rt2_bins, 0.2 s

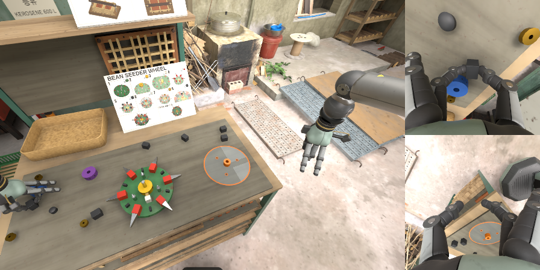R 569 -415 144, 0 0 -100, -96 29 0, 33, tips 0 -26 145, 23 102 129, 0 25 146, -23 101 131. L 396 659 42, 0 1 -100, -75 66 0, 18, tips 0 18 144, 23 -94 136, 0 -17 146, -23 -95 136. Base. Head 0 48. Camera 134 1 730, 67 0 -75, 0 -100 0

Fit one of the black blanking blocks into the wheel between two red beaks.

0 128 128 128 128 128 128 187 128 128 128 128 128 128 128 128 128 128 128 128 128 127 133 128 128 121 248 128 129 129 128 131 129 128 128 128 128 130 129 128 128 128 128 128
